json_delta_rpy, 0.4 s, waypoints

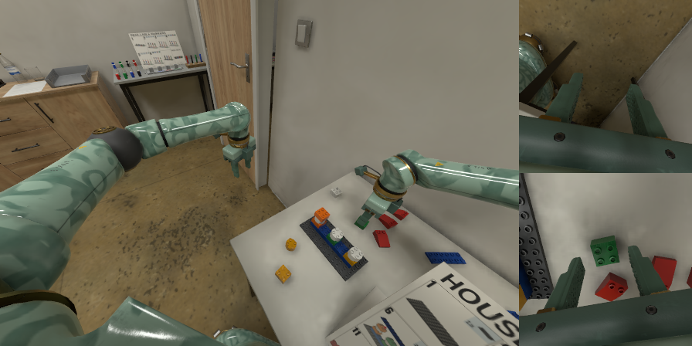R 560 -203 810, 0 0 -100, 88 -47 0, 52. L 588 236 853, 1 0 -100, 94 -34 1, 52. Base. Camera 174 26 1301, 66 23 -71, 32 -95 0

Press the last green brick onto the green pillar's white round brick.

{"right": {"position": {"x": -0.5, "y": 0.5, "z": -10.4}, "rotation": {"roll": 0.0, "pitch": -0.2, "yaw": 0.0}}, "left": {"position": {"x": 0.1, "y": 0.2, "z": -0.3}}, "base": {"forward": 0.0, "left": 0.1, "turn_left": 0.0}}
